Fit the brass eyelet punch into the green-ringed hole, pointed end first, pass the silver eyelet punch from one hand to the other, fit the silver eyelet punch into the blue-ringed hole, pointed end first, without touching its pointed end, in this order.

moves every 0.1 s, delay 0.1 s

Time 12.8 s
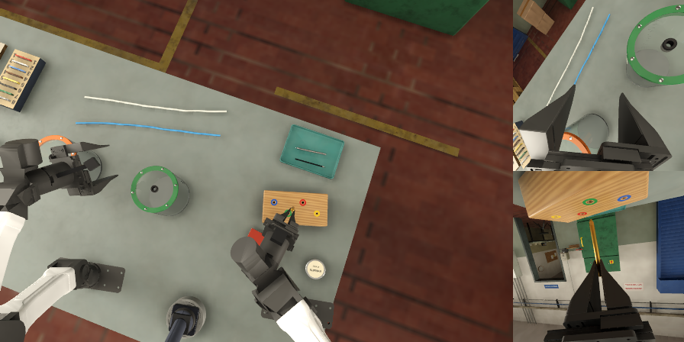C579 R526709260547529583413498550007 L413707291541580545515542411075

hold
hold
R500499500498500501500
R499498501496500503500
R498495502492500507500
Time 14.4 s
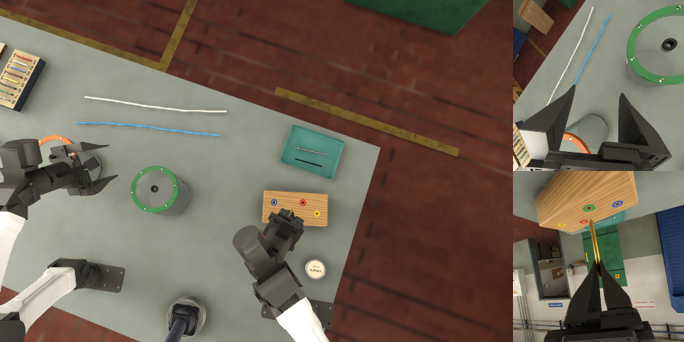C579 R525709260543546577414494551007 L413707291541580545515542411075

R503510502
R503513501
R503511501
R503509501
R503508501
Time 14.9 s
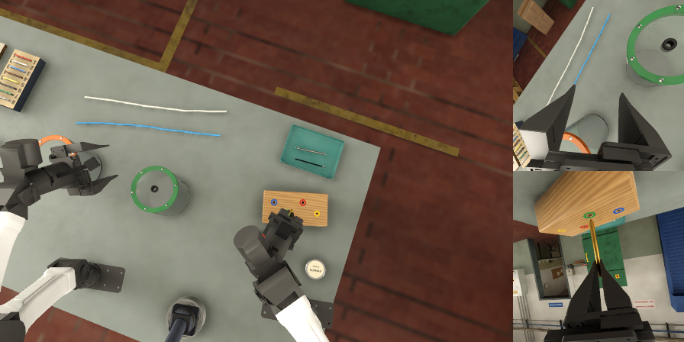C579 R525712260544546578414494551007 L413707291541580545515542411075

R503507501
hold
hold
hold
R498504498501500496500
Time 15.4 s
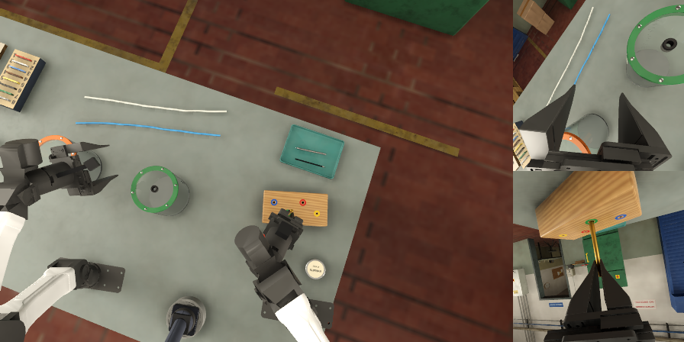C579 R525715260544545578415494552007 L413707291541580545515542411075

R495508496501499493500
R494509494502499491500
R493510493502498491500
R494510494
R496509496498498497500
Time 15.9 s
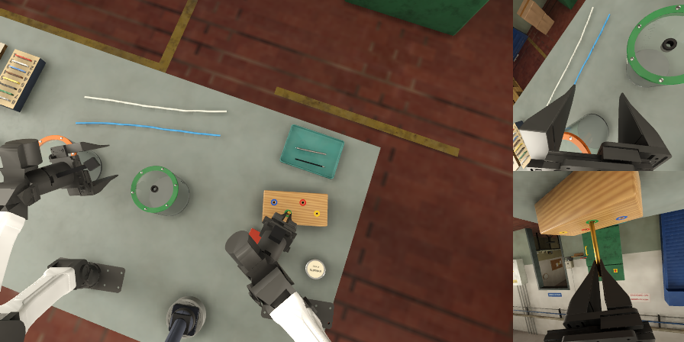C579 R523715259547538580414499551007 L413707291541580545515542411075

R500505498496499502500
R503502500494499505500
R505500501493499508500
R506499501493499508500
hold
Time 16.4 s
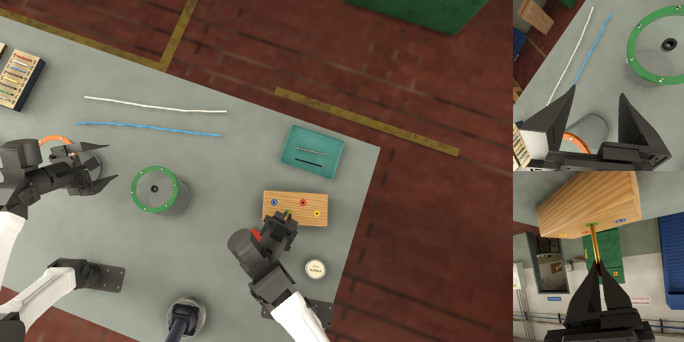C579 R524716260545543578414497551007 L413707291541580545515542411075

R502499498496499503500
R501498498
hold
R501500497
R501507497497499499500
R502515497
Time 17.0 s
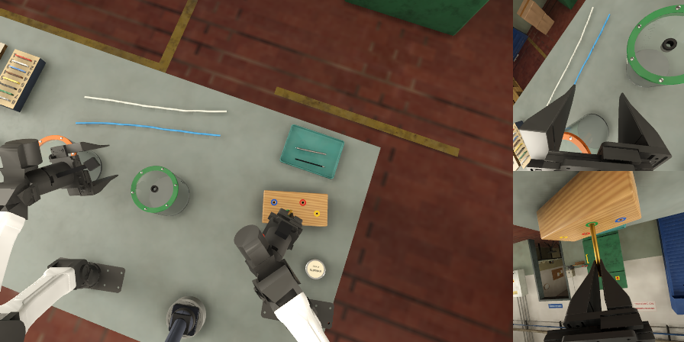C579 R525716260543547577414495551007 L413707291541580545515542411075

R502519498496499499500
R501520498
R501516497
R501515497
R502515496
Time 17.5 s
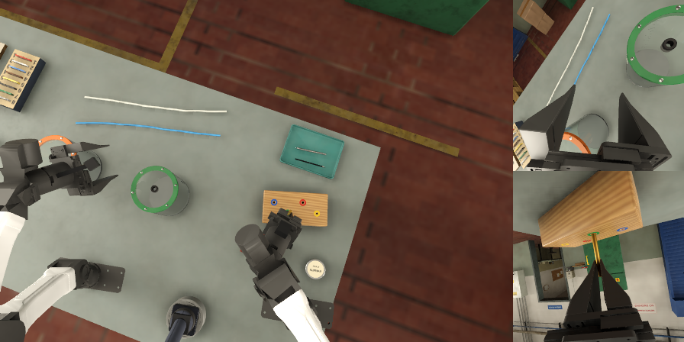C579 R525720260543547577414495551007 L413707291541580545515542411075

R502516496
hold
hold
hold
R501508496497499498517
hold
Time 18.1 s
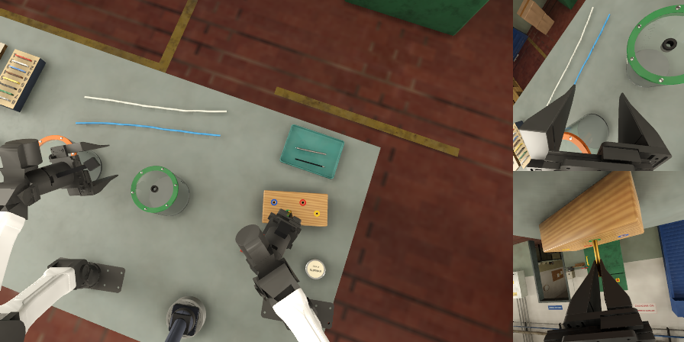C579 R525722260543547577414495551007 L413707291541580545515542411075

hold
R502505498498500499500
R501504498
R498498497499501501500
R497490496500503502500
R495480495499505505500
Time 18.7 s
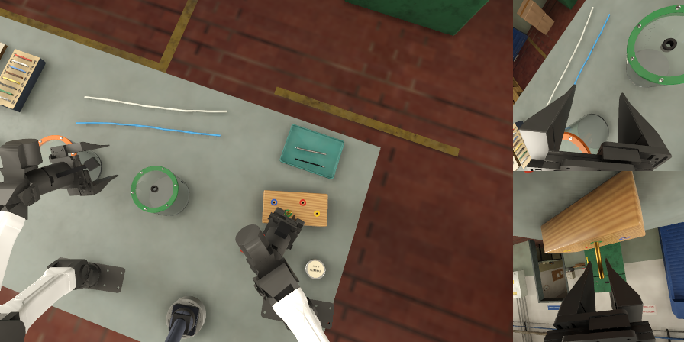C579 R525723259543548576414496551024 L413707291541580545515542411075

R495471495499508507500
R500467498497513509500
R506468503495516510500
R512471512494518512500
R516475520495519512497
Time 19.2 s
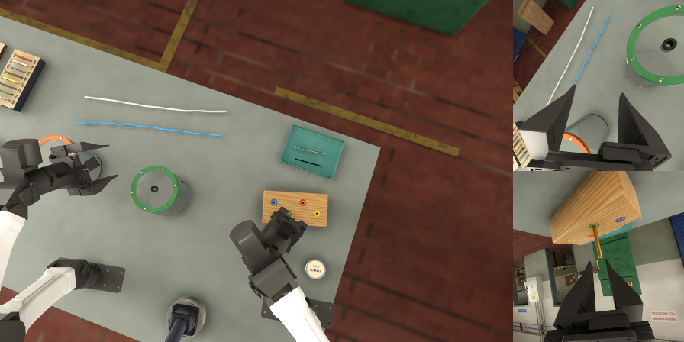C579 R525714258548556568423490562024 L413707291541580545515542411075

R520481528495520512500
R521486534495520512500
R521494539495521512500
R520501543495521512500
R520509545495521511500
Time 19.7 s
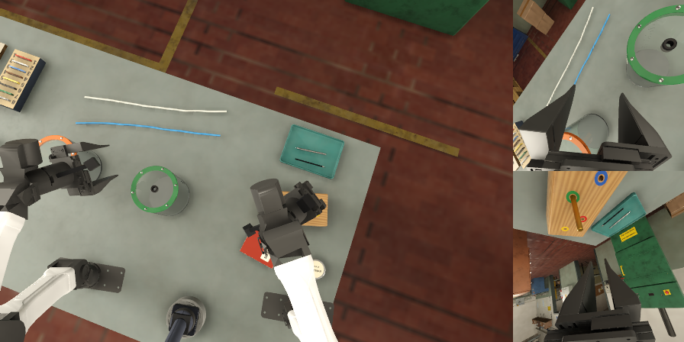C579 R532706270554568549445484582021 L413707291541580545515542411075

R520515546495521511500
R519522545495521510500
R518528544495521510500
R516534542495522510500
R515538539495522510500
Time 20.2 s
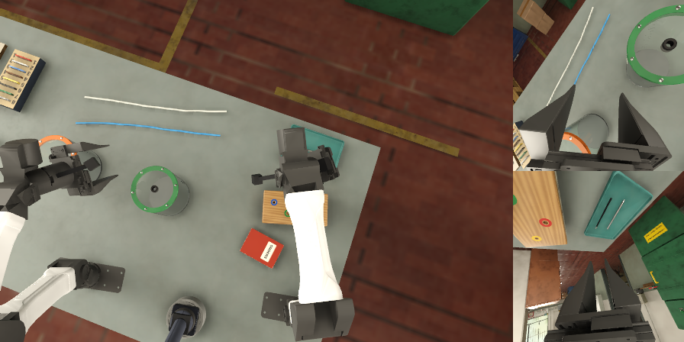C579 R540712290555579528474484595021 L413707291541580545515542411075

R512542535495522510500
R510544531495522509500
R509545526496522508500
R508545521496521508500
R506537514496517506500
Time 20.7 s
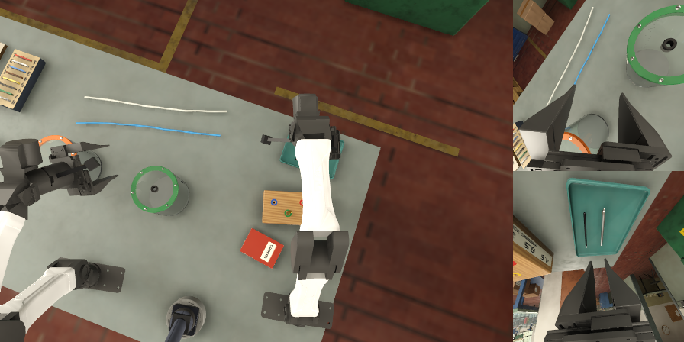C579 R544729305549587507507488599021 L413707291541580545515542411075

R504528508497512505500
R502516504498507503500
hold
hold
hold
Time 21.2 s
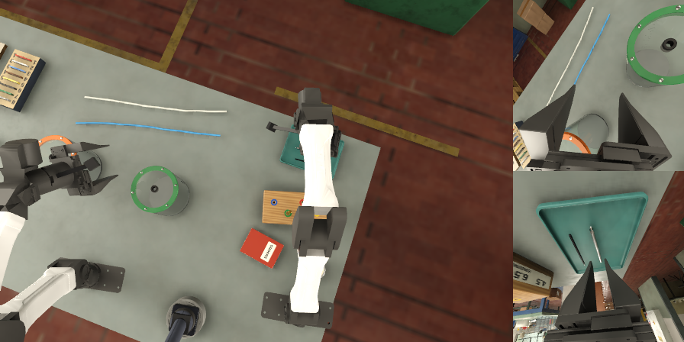C579 R546739309545590497523492597021 L413707291541580545515542411075

R503503501501501499500
R505504500503502498500
R507509499503502497500
R506512498503502497500
R505507500
R504501501
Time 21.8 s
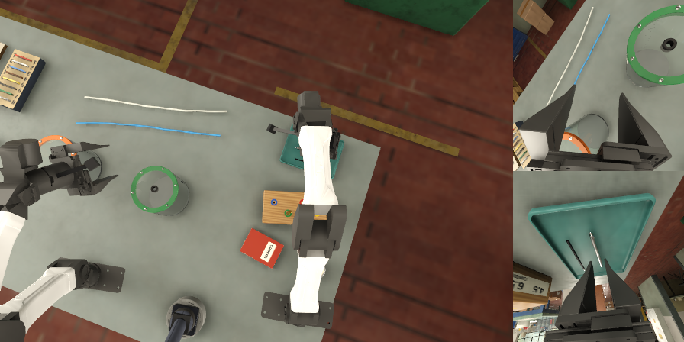C579 R546743308546589498523490597021 L413707291541580545515542411075

hold
hold
hold
R503492501502501499488
hold
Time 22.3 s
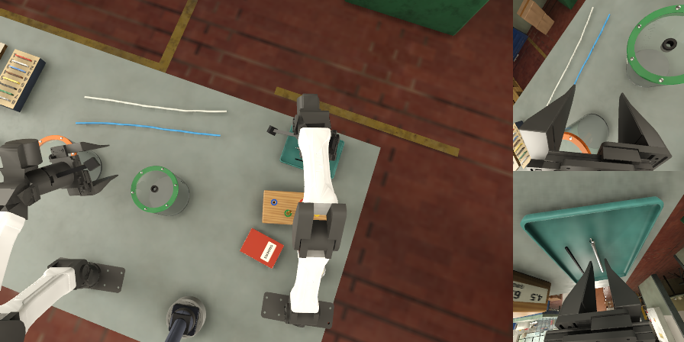C579 R547745308547588498524490597021 L413707291541580545515542411075

hold
R503492502
hold
R502494502502500500500
R501495502
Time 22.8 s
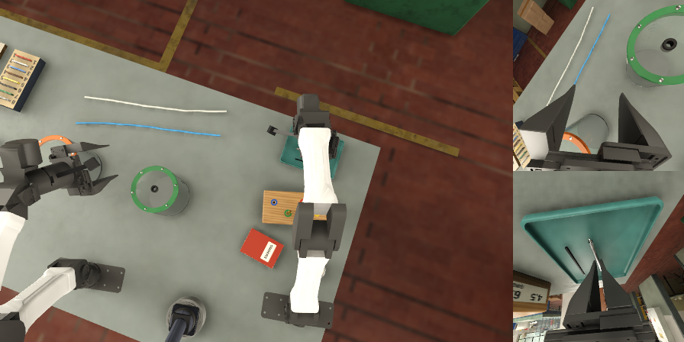C579 R547745308547588498524490597008 L413707291541580545515542411075

R500495501502500501500
R501495501
R501496500501500501492
hold
hold
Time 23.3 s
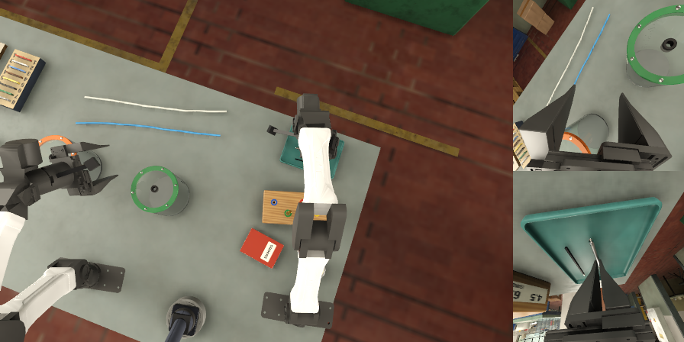C579 R547745308546589499523489597004 L413707291541580545515542411075

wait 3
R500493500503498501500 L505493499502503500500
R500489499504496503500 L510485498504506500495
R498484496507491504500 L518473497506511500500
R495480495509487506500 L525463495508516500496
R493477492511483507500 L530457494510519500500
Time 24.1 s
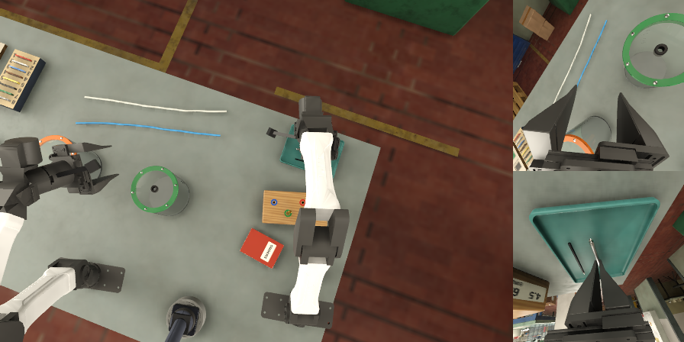C579 R546743308544590505517486597004 L417702290543578545508546411066

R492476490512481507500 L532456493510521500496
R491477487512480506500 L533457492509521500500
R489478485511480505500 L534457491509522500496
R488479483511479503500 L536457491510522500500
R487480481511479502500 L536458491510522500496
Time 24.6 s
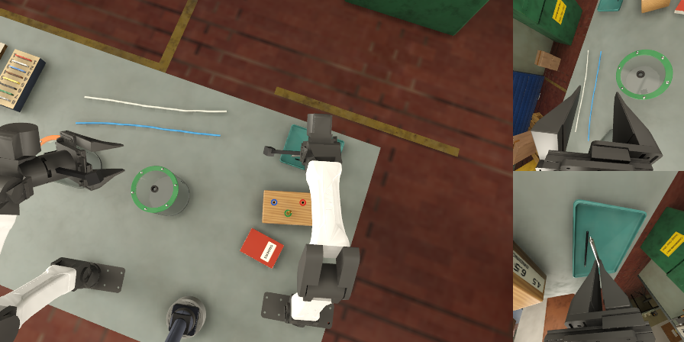C579 R542734303530591529492472596004 L430684288556572541483558421058

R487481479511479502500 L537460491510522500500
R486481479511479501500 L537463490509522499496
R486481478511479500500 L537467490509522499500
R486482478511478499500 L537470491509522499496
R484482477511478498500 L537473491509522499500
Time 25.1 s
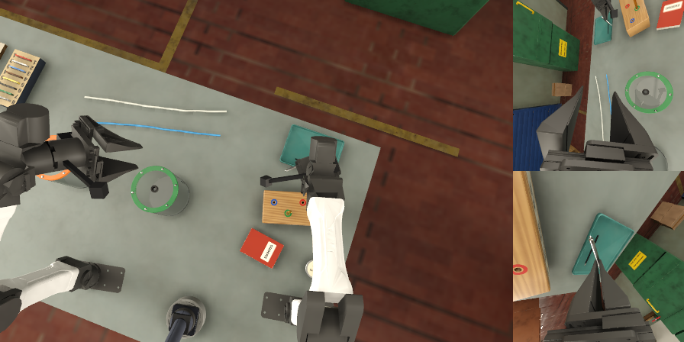C579 R536727294516585550464458583004 L445668285567567533461569439046

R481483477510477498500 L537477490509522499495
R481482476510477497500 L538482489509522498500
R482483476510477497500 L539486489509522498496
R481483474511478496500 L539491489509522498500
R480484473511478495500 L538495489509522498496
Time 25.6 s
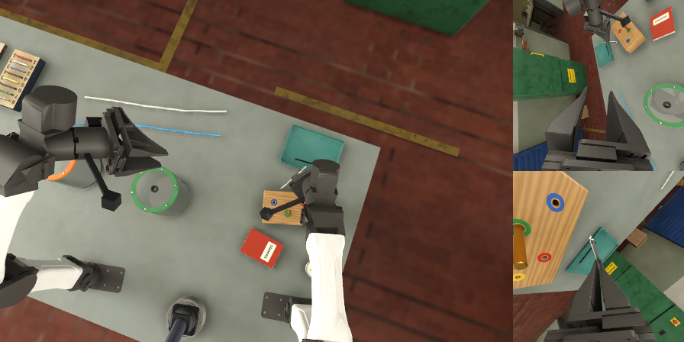C579 R529720284501577563439450561004 L461659281577561520447577465037

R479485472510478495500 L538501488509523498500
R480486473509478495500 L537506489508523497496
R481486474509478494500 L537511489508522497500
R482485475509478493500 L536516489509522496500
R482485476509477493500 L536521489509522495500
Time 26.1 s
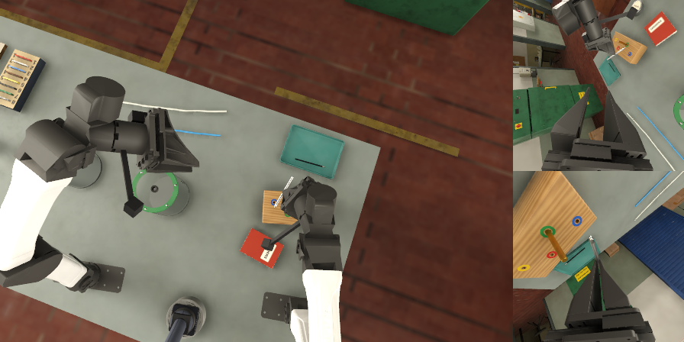C579 R521713273486569571420450532004 L476661277582557502443582493029

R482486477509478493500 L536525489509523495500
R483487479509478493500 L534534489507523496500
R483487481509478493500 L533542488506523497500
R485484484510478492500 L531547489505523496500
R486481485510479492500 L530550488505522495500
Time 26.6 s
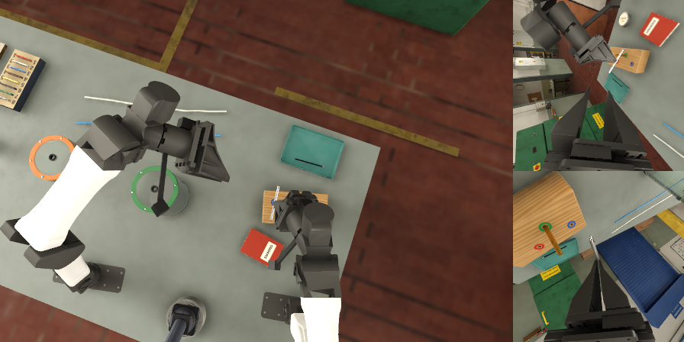C579 R515707266472561574410456502004 L488672274583554485449584518029

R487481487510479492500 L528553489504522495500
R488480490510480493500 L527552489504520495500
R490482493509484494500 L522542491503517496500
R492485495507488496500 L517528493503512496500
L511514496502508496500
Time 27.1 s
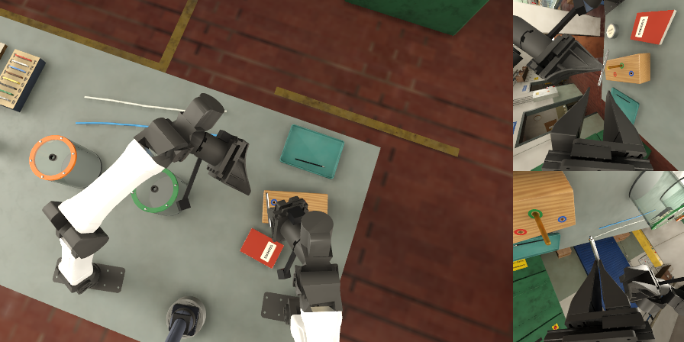C579 R511701261457556571410468471004 L500692269579550464464585539029

L507505498
R497494499502497500500 L505501499501502498500
hold
hold
R498494499 L506504498502501500500
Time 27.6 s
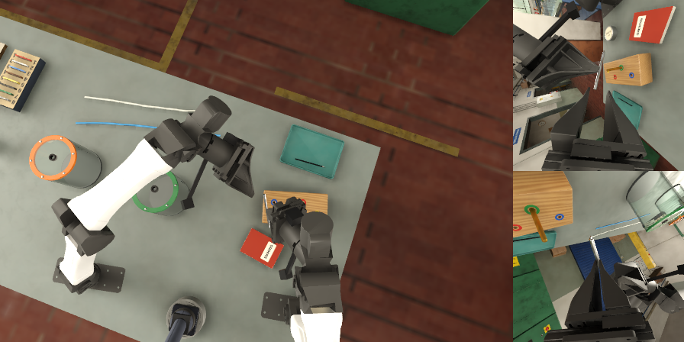C579 R510701260455555570411470467004 L501694269578549461467585541029

L510507496503502502497
L515510495505502503500
L519511494506502503497
L518512494
L517512495
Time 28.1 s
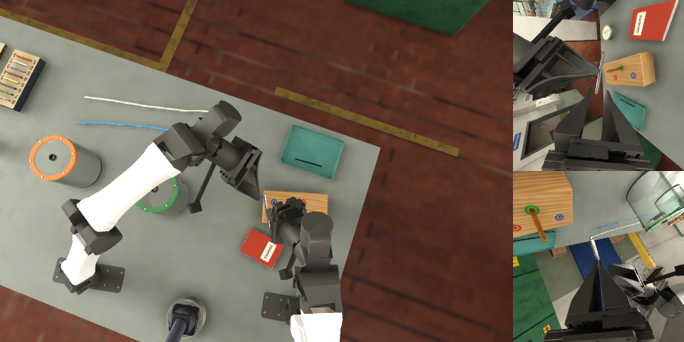C579 R510701260455555570411470466004 L506696267576553462466582546024

L514516495500499502500
L513520495499499503500
L511521495
L508518495499500503497
hold
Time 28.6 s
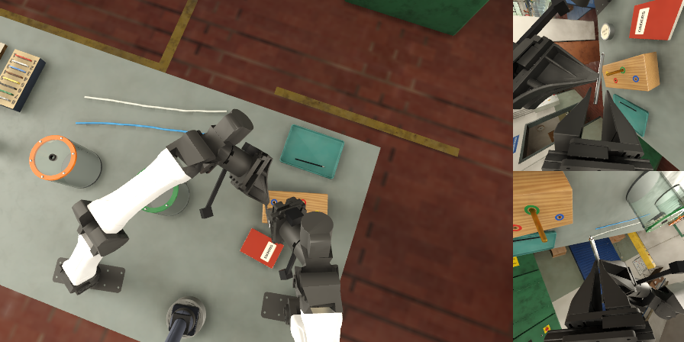C579 R510701260455555570411470466004 L511700265576554463465581547024

hold
hold
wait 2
L503507499499500502495
L503504498499500501479
L503502499
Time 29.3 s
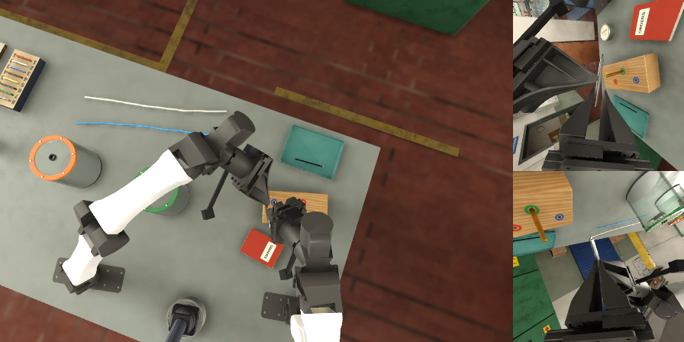C579 R510701260455555570411470467004 L511700264575554462465581547007

hold
hold
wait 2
R498493500502499500520
hold
hold
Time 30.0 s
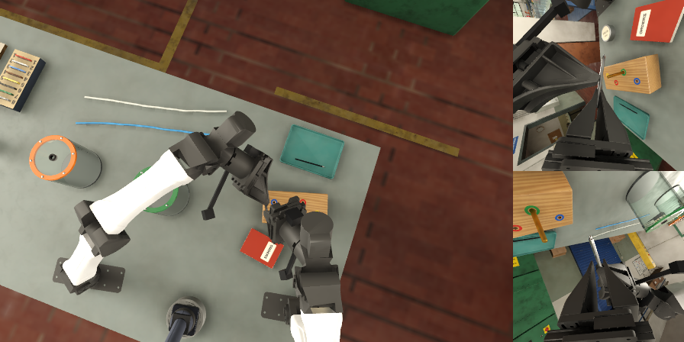C579 R510701260455555570411470466017 L511700264575554462465582546005

hold
R500493499
R503492496 L503503500
R506488491501499500500 L502499499503500499500
R509483484499499500503 L501491498507500497500
R510482474497498499505 L502486499513500495500
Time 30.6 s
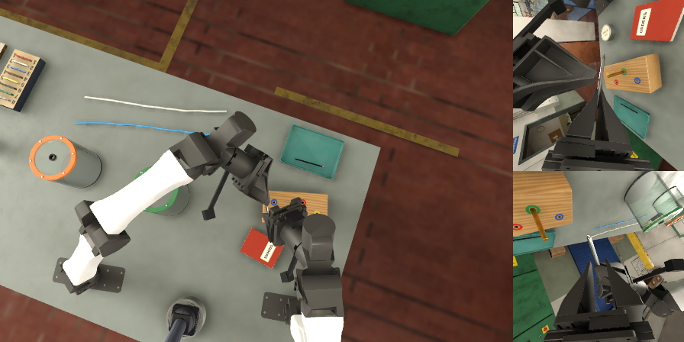C579 R511699258455555570411470466024 L512700264576554463466581547005

R508485464495496499500 L502483499518500494500
R504491455493494499500 L504480500523500493500
R502496449492493500500 L505479501525499493500
R500498453493494501500 L506479502525499493500
R499498464495495501500 L506483502525498495500
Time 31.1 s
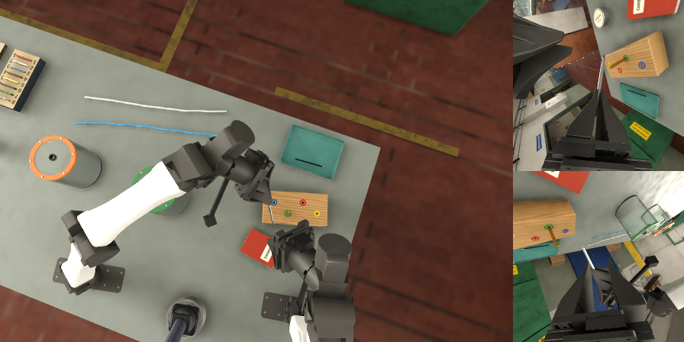C579 R514696242451563561413468463029 L513696264579557478470567567005

R498497477 L506487503525498497500
R499496488 L506491503525497498500
L507495503525497500500
L506499503524497502500
L507509503523497505500
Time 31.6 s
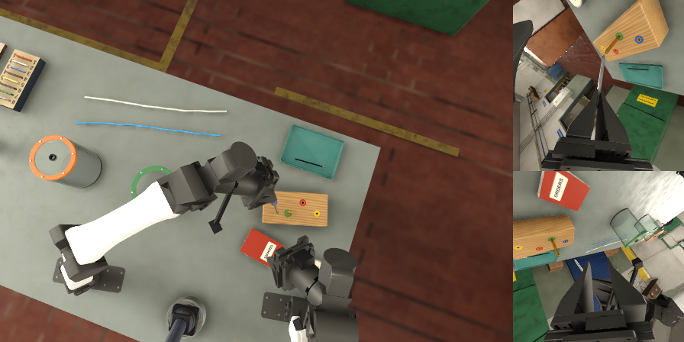C579 R514696234449565556414466462029 L516695266580560502467541585005

L507525504522497509500
L506534503520497512500
L504537502519498514500
L504534502515499513500
L505527502511500510500
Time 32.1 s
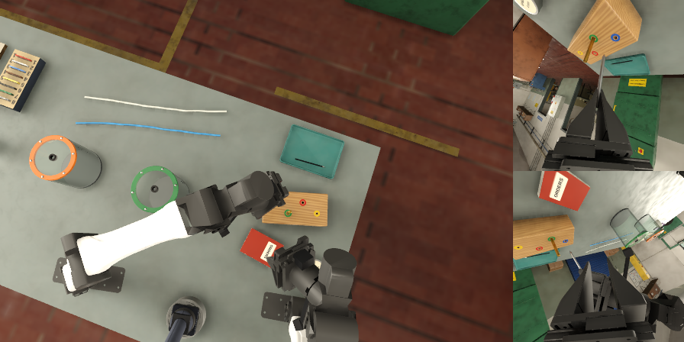C579 R514696234449565557414466462029 L518704267569568524460508591005

L505519502507500507500
hold
hold
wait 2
L500497501501500498500
L498496503501500497500
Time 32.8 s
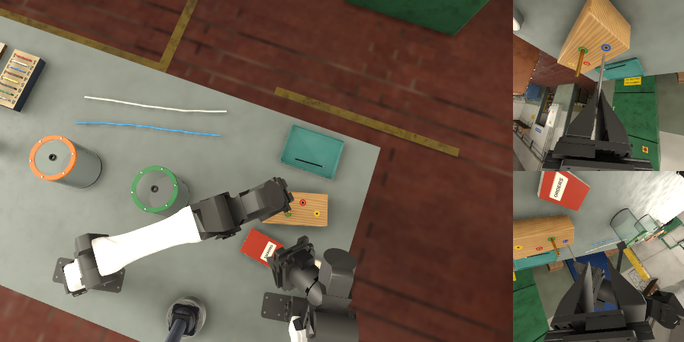C579 R514696234449565557414466462029 L518710268564571529459499591005

L498498502
L498500501
L499499502
L500497502
L501497502
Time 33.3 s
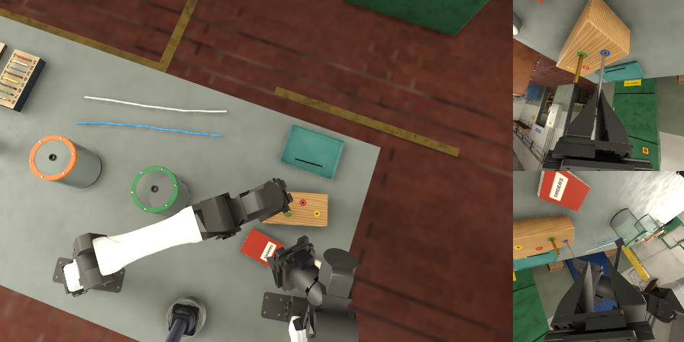C579 R514696234449565557414466462029 L518713269564571529459499591005

L501497502
L500495502
hold
hold
hold
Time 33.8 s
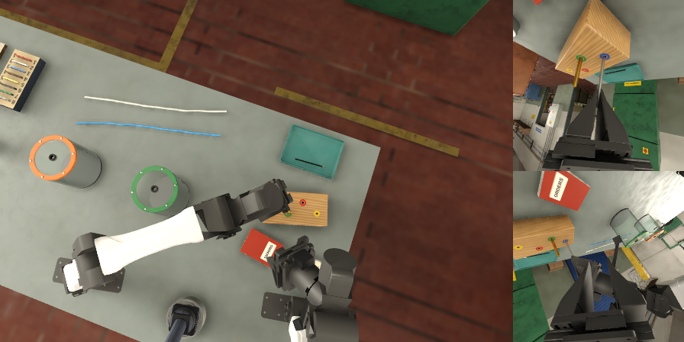C579 R514696234449565557414466462029 L518715269564571530459499591005

L498493501500500497500
L497496500498500498500
L497504501494500500500
L498512503491500502500
L498513506489500503500
L498514507489499504500
